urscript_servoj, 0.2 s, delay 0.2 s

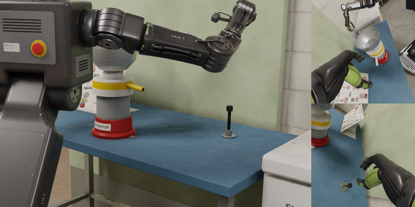R joints 54 63 -21 71 88 -90 -42, 509 -472 284, 1 2 -100, 76 64 2, 36, tips 15 22 125, 24 72 125, 6 72 126, -10 41 66, -21 39 60. L joints 98 40 -71 79 119 -89 -43, 493 140 395, -1 0 -100, 0 100 0, 78, tips 15 -1 125, 24 -94 126, 6 -94 126, -10 -40 66, -21 -39 60. Torso joints 431. Base. Camera -1244 -705 524, 94 26 -22, 27 -96 1
servoj([0.9444, 1.0953, -0.3702, 1.2455, 1.5424, -1.5648, -0.7257]) # right
rq_move(160) # right
set_thumb([0.015, 0.022, 0.125]) # right
set_index([0.024, 0.072, 0.125]) # right
set_middle([0.006, 0.072, 0.126]) # right
set_ring([-0.010, 0.041, 0.066]) # right
set_little([-0.021, 0.039, 0.060]) # right
servoj([1.7055, 0.6894, -1.2448, 1.3832, 2.0795, -1.5454, -0.7539]) # left
rq_move(48) # left
set_thumb([0.015, -0.001, 0.125]) # left
set_index([0.024, -0.094, 0.126]) # left
set_middle([0.006, -0.094, 0.126]) # left
set_ring([-0.010, -0.040, 0.066]) # left
set_little([-0.021, -0.039, 0.060]) # left
set_torso([0.431])
set_base([0.000, 0.000, 0.0000])

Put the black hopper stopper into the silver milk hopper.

servoj([0.7869, 1.0548, -0.3527, 1.0669, 1.5192, -1.3987, -0.9200]) # right
set_thumb([0.015, 0.021, 0.125]) # right
set_ring([-0.010, 0.041, 0.065]) # right
servoj([1.7057, 0.6905, -1.2446, 1.3838, 2.0800, -1.5461, -0.7540]) # left
rq_move(47) # left
set_thumb([0.014, 0.000, 0.125]) # left
set_index([0.024, -0.093, 0.126]) # left
set_ring([-0.010, -0.041, 0.065]) # left
set_little([-0.021, -0.039, 0.059]) # left
set_base([0.000, 0.000, -0.0002])
